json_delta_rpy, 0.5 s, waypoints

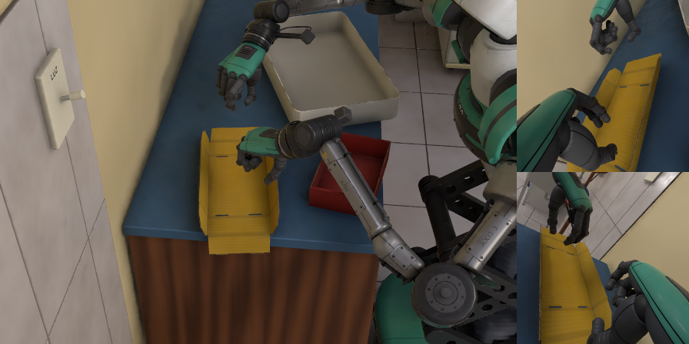R 575 -139 93, 18 30 -94, 48 81 34, 27, tips 16 17 107, 16 76 108, 6 43 74, -10 40 66, -21 39 59. L 536 47 79, 19 -10 -98, -68 70 -20, 32, tips 15 -23 124, 23 -70 126, 7 -70 126, -10 -40 66, -22 -39 59. Base. Camera 554 1113 981, -1 -76 -65, -100 2 -1

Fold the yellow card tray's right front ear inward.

{"right": {"position": {"x": 0.1, "y": 0.1, "z": -0.9}, "grip": 0.29, "thumb": {"thumb_x": -0.1, "thumb_y": 0.4, "thumb_z": 0.0}, "index": {"index_x": 0.0, "index_y": -0.7, "index_z": 0.1}, "middle": {"middle_x": 0.0, "middle_y": -0.1, "middle_z": 0.0}, "ring": {"ring_x": -0.3, "ring_y": 0.1, "ring_z": 0.1}, "little": {"little_x": 0.2, "little_y": 0.0, "little_z": 0.0}}, "left": {"position": {"x": -21.5, "y": -2.4, "z": 2.0}, "rotation": {"roll": -3.8, "pitch": -2.5, "yaw": 21.6}, "thumb": {"thumb_x": 0.1, "thumb_y": 0.1, "thumb_z": 0.0}, "index": {"index_x": 0.0, "index_y": -0.1, "index_z": 0.0}, "middle": {"middle_x": 0.0, "middle_y": 0.4, "middle_z": 0.0}, "ring": {"ring_x": 0.0, "ring_y": 0.1, "ring_z": 0.0}, "little": {"little_x": 0.2, "little_y": 0.0, "little_z": 0.1}}, "base": {"forward": -0.2, "left": 0.0, "turn_left": 0.0}}
